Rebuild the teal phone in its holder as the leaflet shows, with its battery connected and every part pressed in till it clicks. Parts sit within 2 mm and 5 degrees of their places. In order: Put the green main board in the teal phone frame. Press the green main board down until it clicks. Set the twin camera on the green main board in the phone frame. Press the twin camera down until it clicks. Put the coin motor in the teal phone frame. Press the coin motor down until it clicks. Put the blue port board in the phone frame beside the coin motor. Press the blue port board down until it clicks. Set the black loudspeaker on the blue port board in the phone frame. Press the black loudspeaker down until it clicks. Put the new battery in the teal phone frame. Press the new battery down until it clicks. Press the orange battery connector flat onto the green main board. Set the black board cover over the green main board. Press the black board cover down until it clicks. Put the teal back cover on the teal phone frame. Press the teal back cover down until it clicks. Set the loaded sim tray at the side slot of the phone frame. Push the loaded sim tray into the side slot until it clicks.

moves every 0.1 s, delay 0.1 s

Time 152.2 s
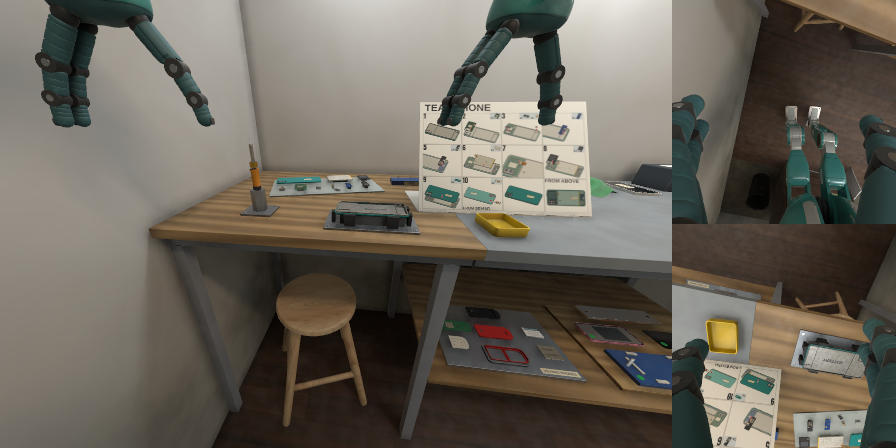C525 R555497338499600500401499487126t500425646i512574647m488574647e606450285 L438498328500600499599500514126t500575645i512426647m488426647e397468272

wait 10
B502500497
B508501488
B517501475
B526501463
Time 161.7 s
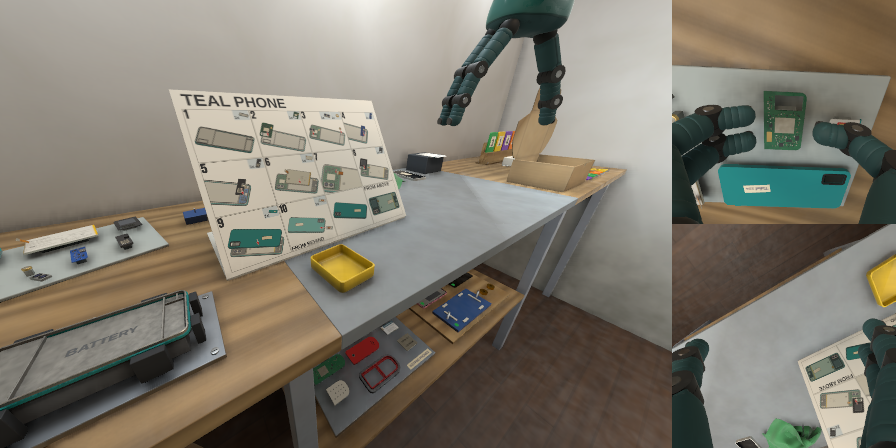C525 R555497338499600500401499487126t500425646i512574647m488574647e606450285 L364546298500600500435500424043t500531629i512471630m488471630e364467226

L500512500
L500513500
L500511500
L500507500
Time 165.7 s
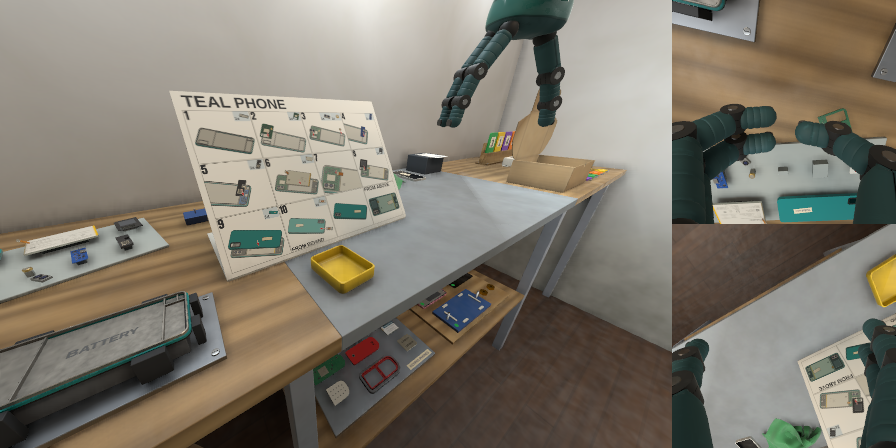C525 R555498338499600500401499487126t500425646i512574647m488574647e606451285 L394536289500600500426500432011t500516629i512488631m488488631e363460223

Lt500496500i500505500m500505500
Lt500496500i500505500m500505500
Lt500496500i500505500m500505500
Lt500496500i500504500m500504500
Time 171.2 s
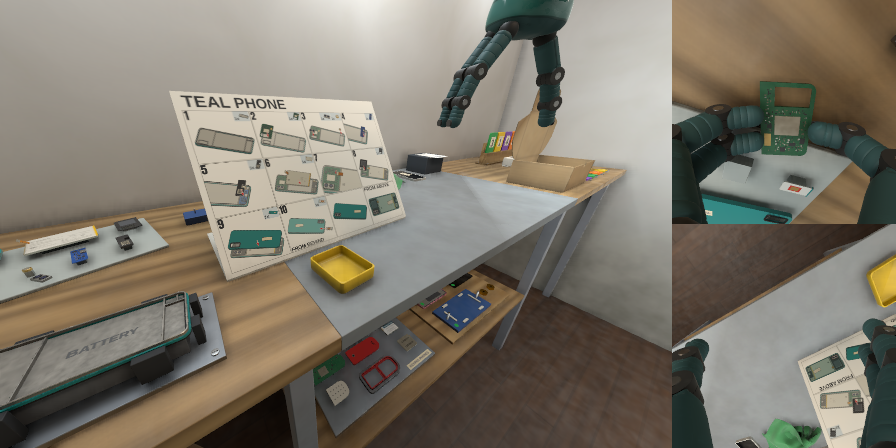C525 R555498338499600500401499487126t500425646i512574647m488574647e606451285 L370555285489599508461503408033t500527630i512477631m488477631e362463216

L500496500
L501493500
L501490500
L501483499
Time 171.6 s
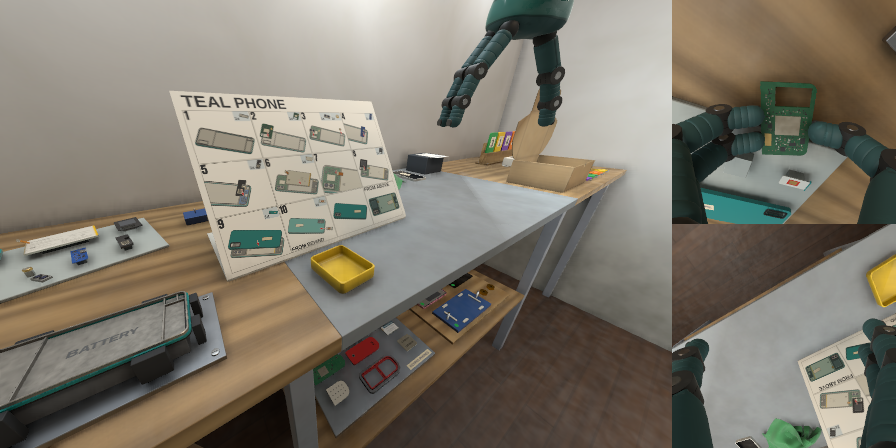C525 R555498338499600500401499487126t500425646i512574647m488574647e606451285 L370553285489599508461503408033t500527630i512477631m488477631e362461215

L502475500
L505465505500501500500
L511462510500502500500
L524474517500505500500
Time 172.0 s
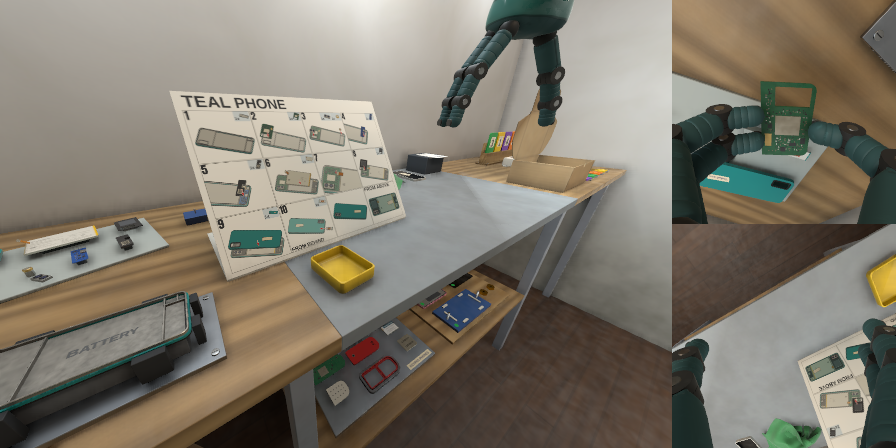C525 R555498338499600500401499487126t500425646i512574647m488574647e606451285 L373537288489599509459504409033t500527630i512477631m488477631e362456213

L537490521499509499500
L546499511498513498500
L549500496497516498500
L551500487497516497500
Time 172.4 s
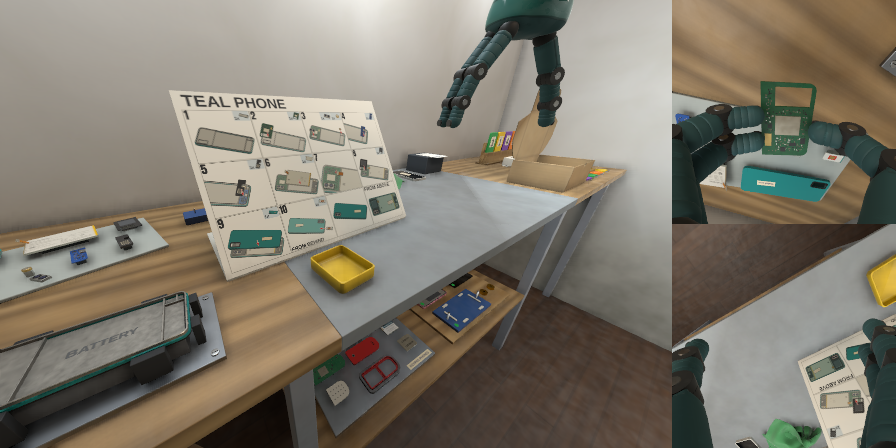C525 R555498338499600500401499487126t500425646i512574647m488574647e606451284 L391536291493599508444502417033t500527630i512477631m488477631e363461221

L551500485497515497500
L551501486496515497500e504507518
L550501487496515498500
L550500487496514498500
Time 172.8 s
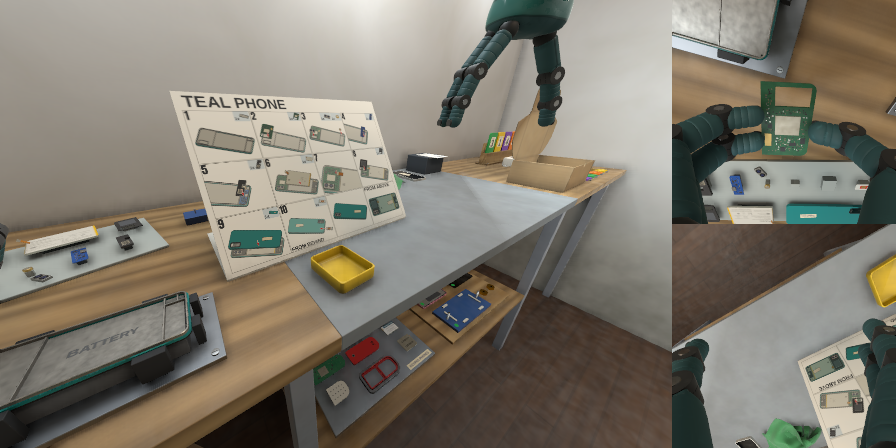C525 R555498338499600500401499487126t500425646i512574647m488574647e606451285 L413536285497600504427501432033t500527630i512477631m488477631e365464229

L547501487497513498500
L535505490497510498500
L521509494498507499500
L509511498
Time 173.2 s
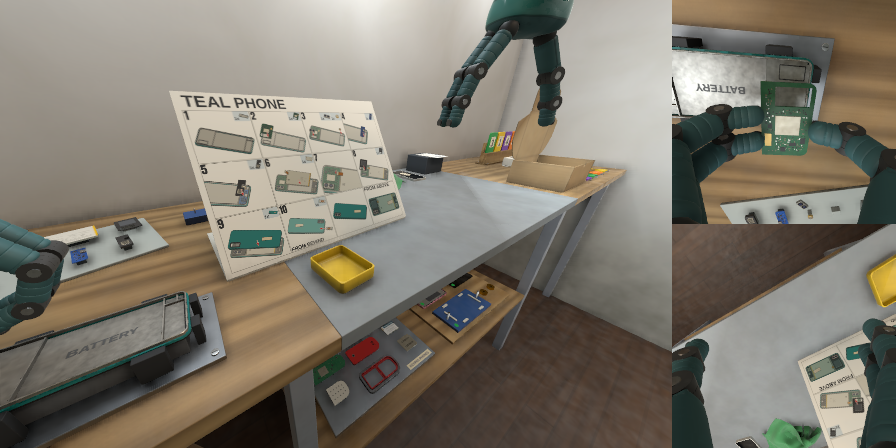C525 R555498338499600500401499487126t500425646i512574647m488574647e606451285 L429538281500600500417500444033t500527630i512477631m488477631e368471238

L502511499
L500507500
hold
hold
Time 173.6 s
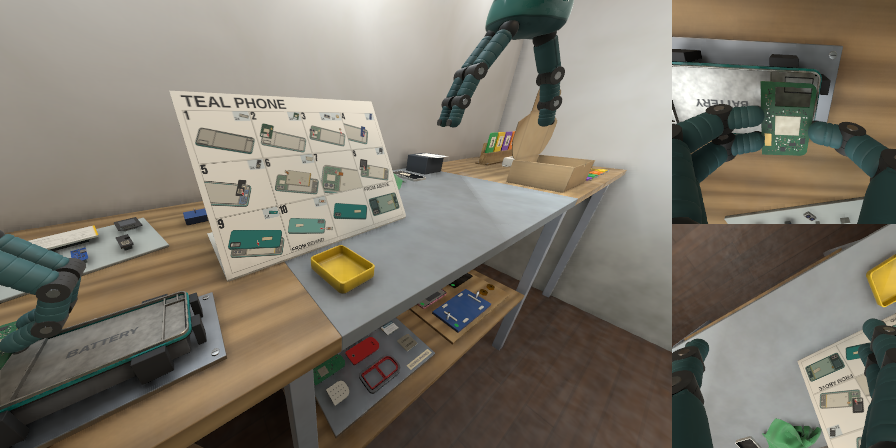C525 R555498338499600500401499487126t500425646i512574647m488574647e606451285 L429541280500600500417500445033t500527630i512477631m488477631e368473239

hold
L499504499
L498509498
L497511497500499500500
L497510498
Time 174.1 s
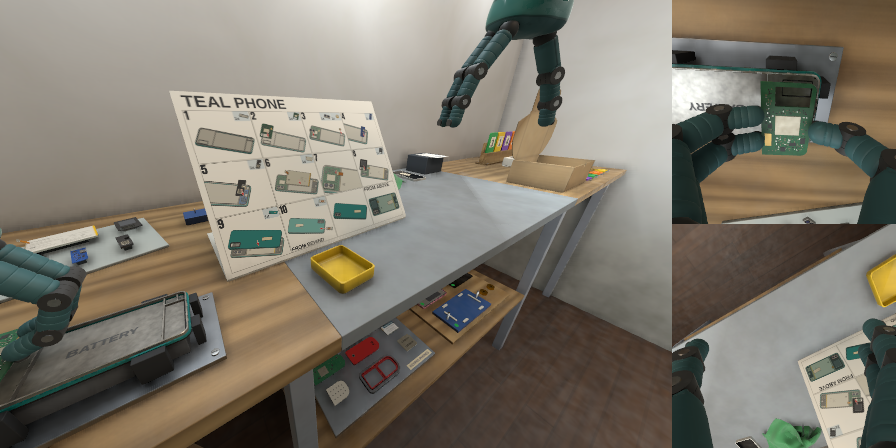C525 R555498338499600500401499487126t500425646i512574647m488574647e606451285 L429544280500600500417500444033t500527630i512477631m488477631e368474238

hold
hold
L500500500
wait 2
L500501500
L500503500
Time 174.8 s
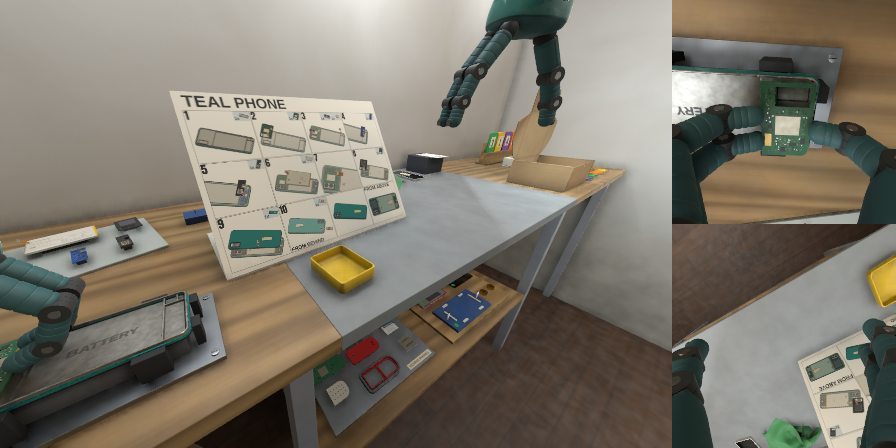C525 R555498338499600500401499487126t500425646i512574647m488574647e606451285 L428546279500600500417500444033t500527630i512477631m488477631e368474237

L501504500t500496498i500502500m500503499
L501503500
hold
L500501500t500497499m500502499
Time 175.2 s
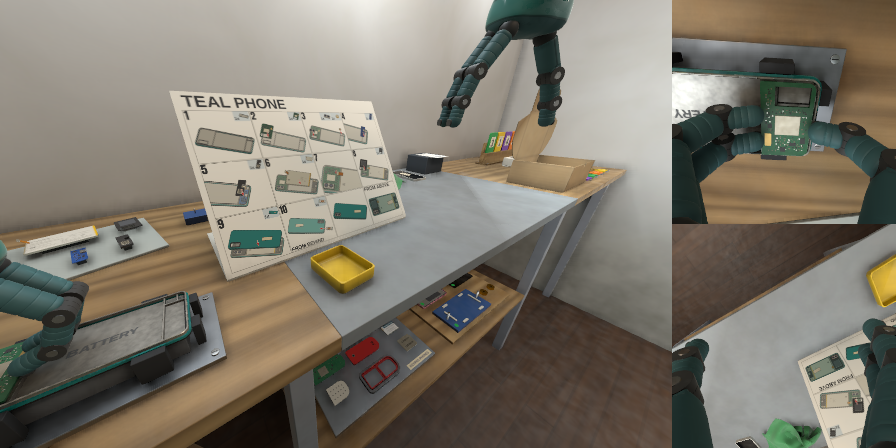C525 R555498338499600500401499487126t500425646i512574647m488574647e606451285 L428547279500600500417500444033t500527630i512477631m488477631e368475237

Lt500499500i500501500m500501500
Lt500501500i500499500m500499500
Lt500503500i500498500m500498500
Lt500504500i500496500m500496500
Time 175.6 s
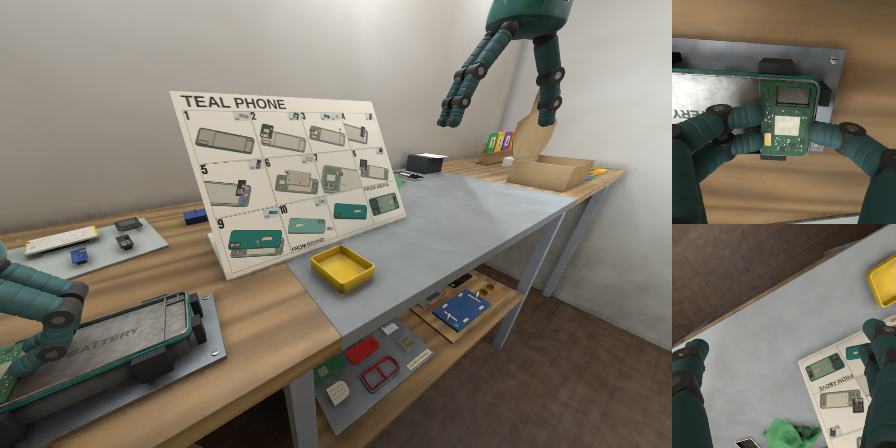C525 R555498338499600500401499487126t500425646i512574647m488574647e606451285 L428547279500600500417500444034t500528629i512477631m488477631e368475237

hold
Lt500503501
Lt500503501
Lt500500501i500498500m500498500
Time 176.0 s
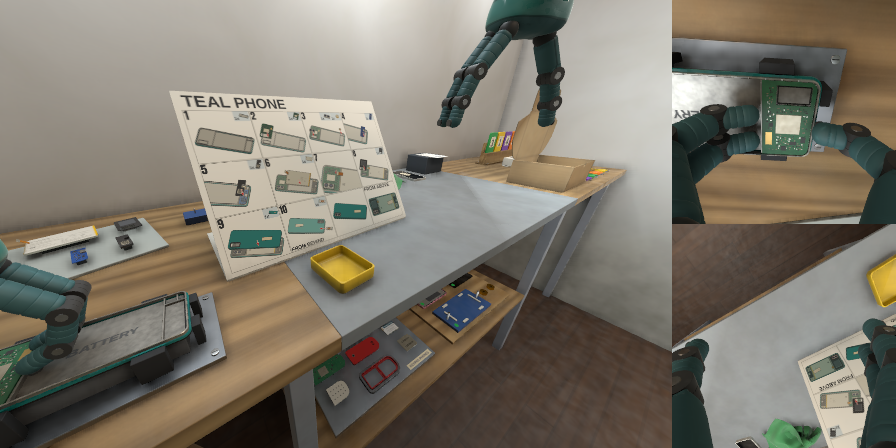C525 R555498338499600500401499487126t500425646i512574647m488574647e606451285 L428547279500600500417500444041t500531630i512473631m488473631e368475237

Lt500498500m500499500
Li500499499
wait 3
L501497500t500499499
L503495502501500499500
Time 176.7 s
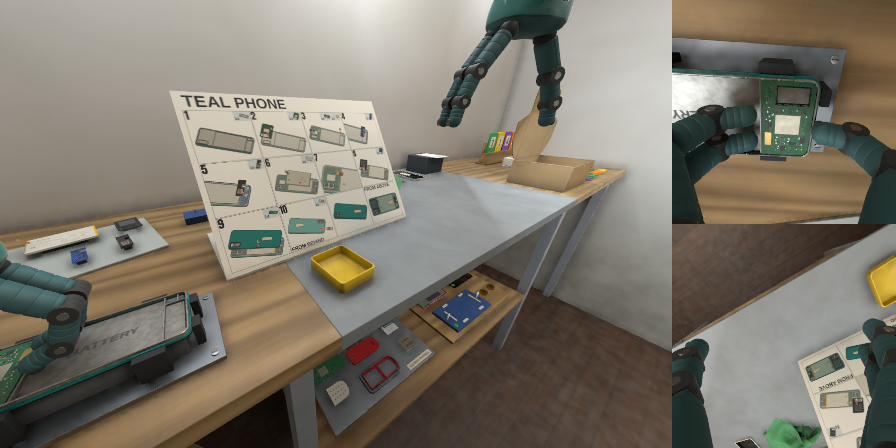C525 R555498338499600500401499487126t500425646i512574647m488574647e606451285 L429547279500600500417500444041t500530630i512472631m488472631e368475237

L508495506502500497500
L512497508503500495500
L513499509504500494500
L512501508503500495500
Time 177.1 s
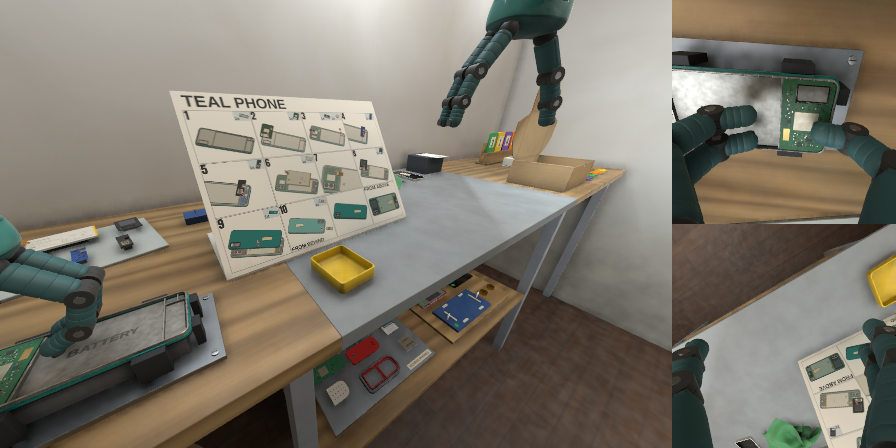C525 R555498338499600500401499487126t500425646i512574647m488574647e606451285 L434546283507600505418509444040t500529629i512472631m488472631e368476238

L507504505
L503507502
L500508500
L500507499t500500501
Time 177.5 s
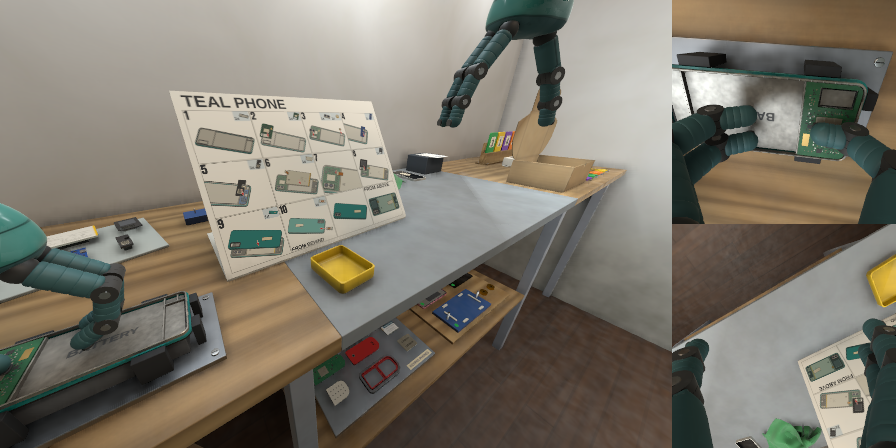C525 R555498338499600501401499487126t500425646i512574647m488574647e606451285 L435547284508600505418510444039t500528627i512472631m488472631e369478239

L500509500
L500510500t500501503
Lt500502504
L501509500t500502505
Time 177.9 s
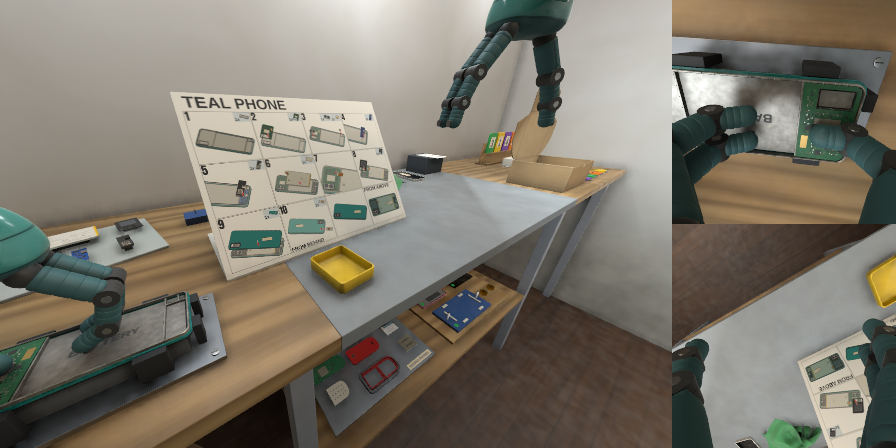C525 R555498338499600500401499487126t500425646i512574647m488574647e606451285 L435548284507600505418508444039t500528626i512472631m488472631e369478240

L501509500501500498500t500503506
hold
Lt500503507
hold
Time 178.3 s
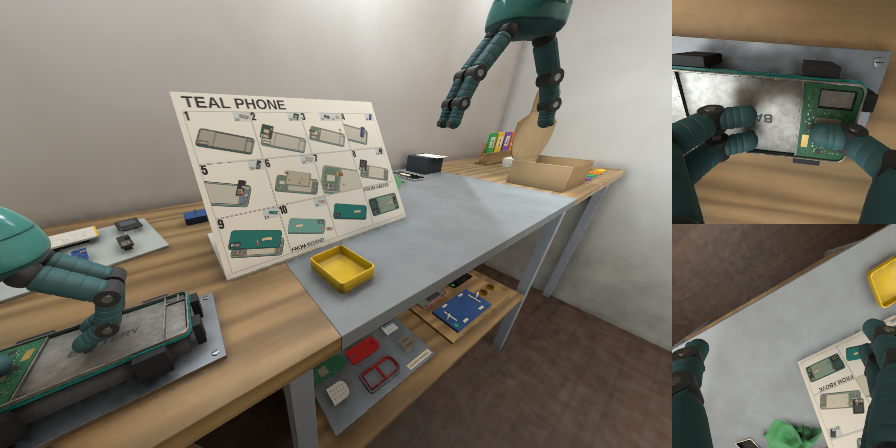C525 R555498338499600500401499487126t500425646i512574647m488574647e606451285 L435548284507600505418508444039t500528627i512472631m488472631e369478240

L501504500t500503507
L501498500t500508507i500496501m500496500
L500491500t500516512i500487512m500487511
L499483500t500524515i500483516m500483515
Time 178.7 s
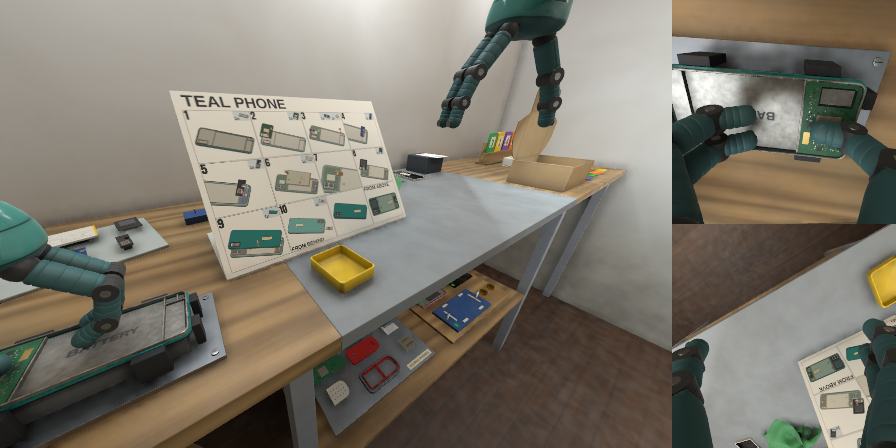C525 R555498338499600500401499487126t500425646i512574647m488574647e606451285 L435544284508600505418510444056t500537637i512464638m488464637e369477239

L493476505501497499500t500523512
L486475513501493498500t500510506i500493506m500493506
L477485524501488498500t500498501e496485492
L470495533502485498500t500493499m500499501
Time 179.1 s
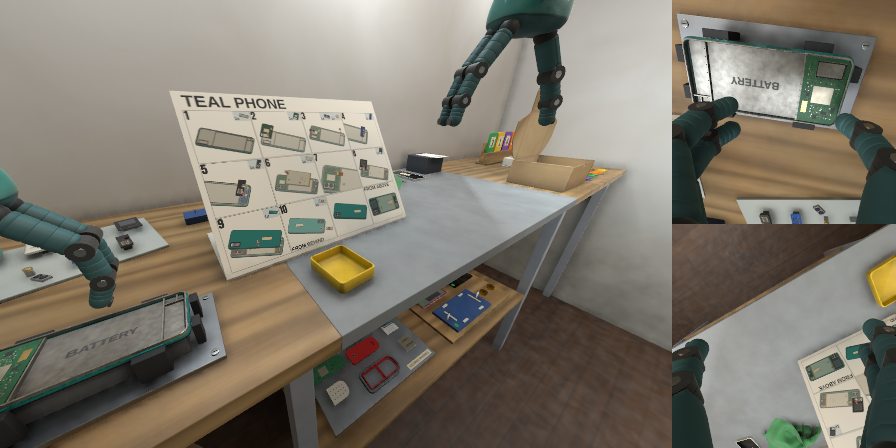C525 R555498338499600501401499487126t500425646i512574647m488574647e606451285 L429537290509599508424512436082t500552647i512453647m488453646e367471237

L466500536502483498500t500496498
L465501536502483498500
L465500537503483498500
L466500537503483498500
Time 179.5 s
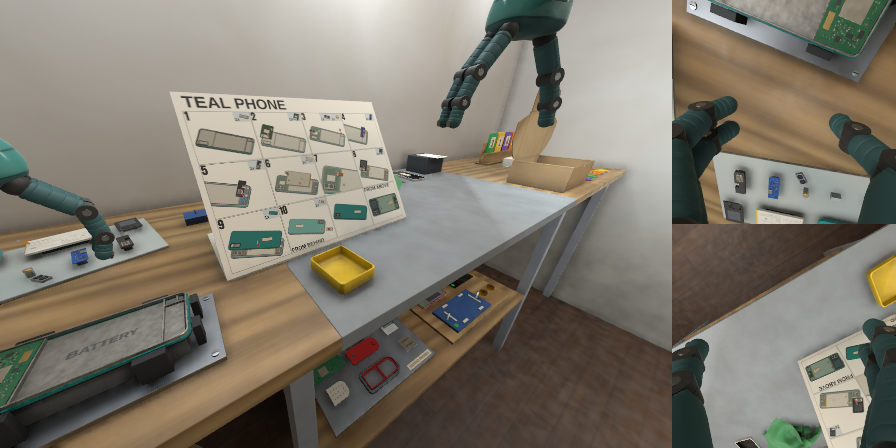C525 R555498338499600500401499487126t500425646i512574647m488574647e606451284 L414537306510599513443516420078t500548645i512453647m488453647e367471236

L466500536503483499500
L466500536503483499500
L466500536503483499500
L466501535503483499500
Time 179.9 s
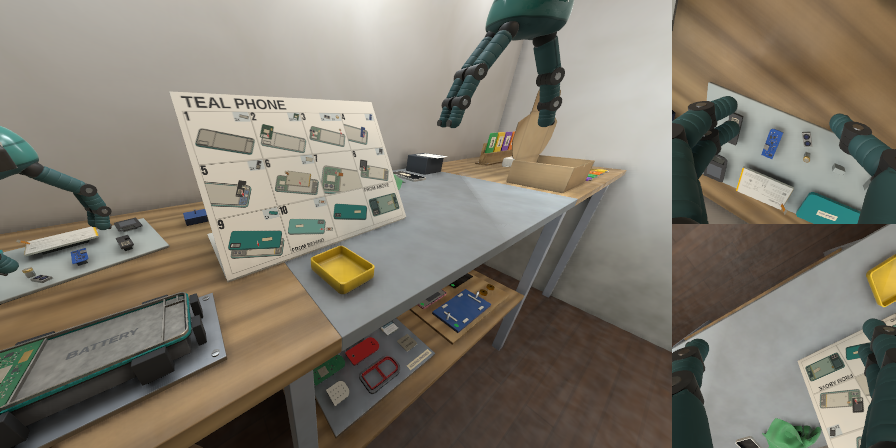C525 R555498338499600501401499487126t500425646i512574647m488574647e606451284 L399537321508598519466521408078t500548645i512453647m488453647e369473240

L471504531503485500500
L477508525503488500500
L486512515502493500500e504504508
L495512505
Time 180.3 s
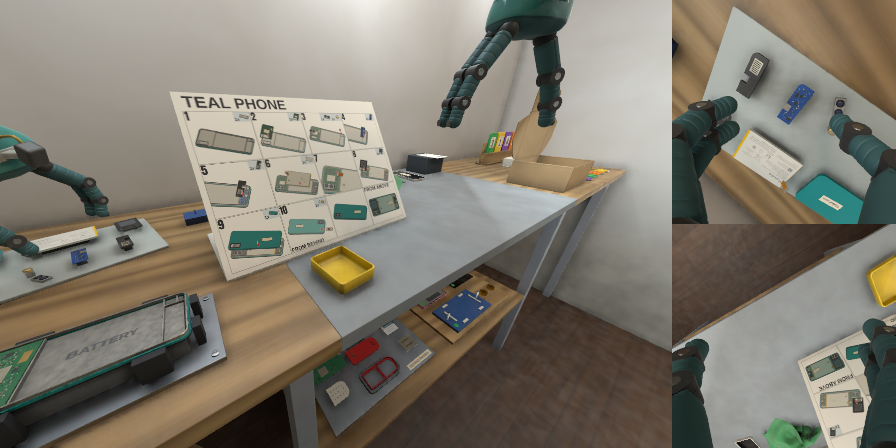C525 R555498338499600500401499487126t500425646i512574647m488574647e606450285 L389540332505597523483524404078t500548645i512453647m488453647e372475245

L499508501
hold
hold
hold
hold
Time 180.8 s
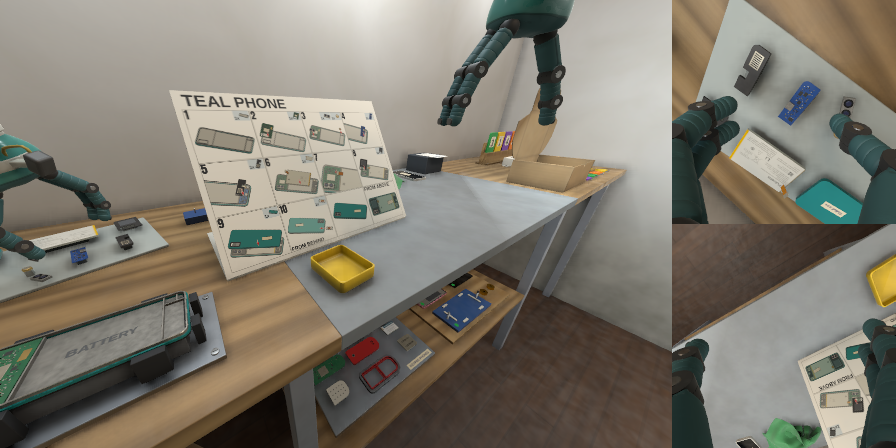C525 R555497338499600500401499487126t500425646i512574647m488574647e606450285 L389541333505597524483524405078t500548645i512453647m488453647e372476246

L501505501
L501510503
L501512504
L501512503
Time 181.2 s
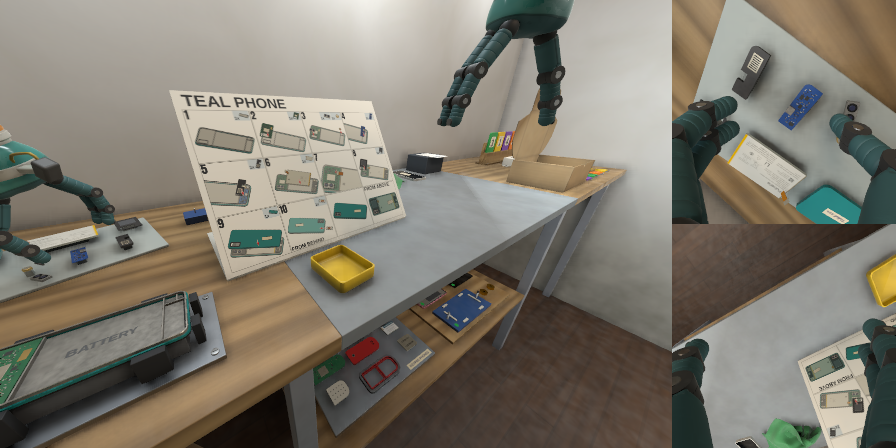C525 R555498338499600500401499487126t500425646i512574647m488574647e606450285 L389544334505597524483524405078t500548645i512453647m488453647e373478247

L500511501
L500508500
L500504500
hold
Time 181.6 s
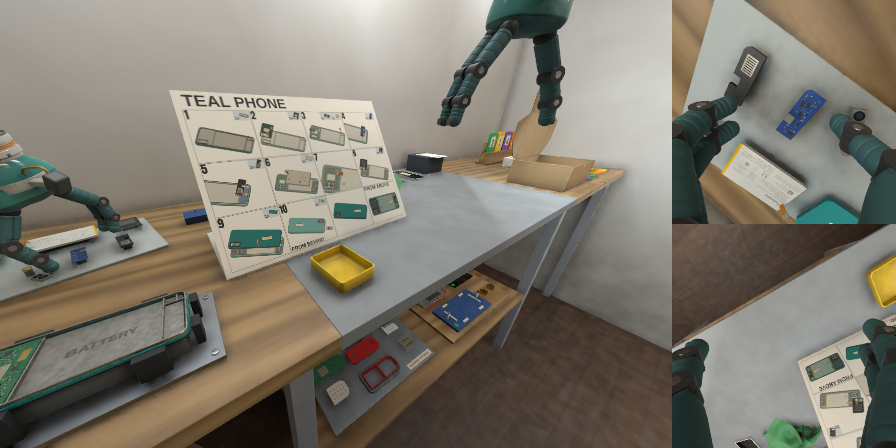C525 R555498338499600500401499487126t500425646i512574647m488574647e606450285 L389548334505597524483524405078t500548645i512453647m488453647e374479247

hold
hold
L501501501
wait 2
L500502500t500499501
hold
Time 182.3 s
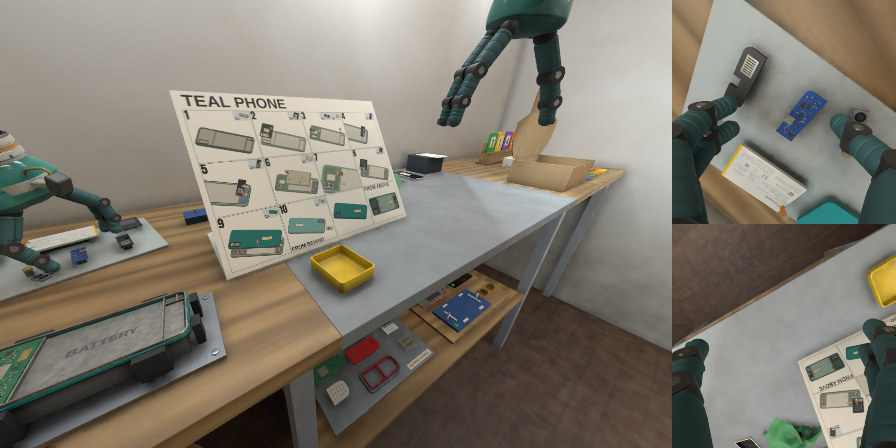C525 R555498338499600500401499487126t500425646i512574647m488574647e606451285 L389548334504597523482524404078t500548646i512453647m488453647e374480248

hold
Lt500499500
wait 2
L500499500
L500498499
L499498496
L499499493
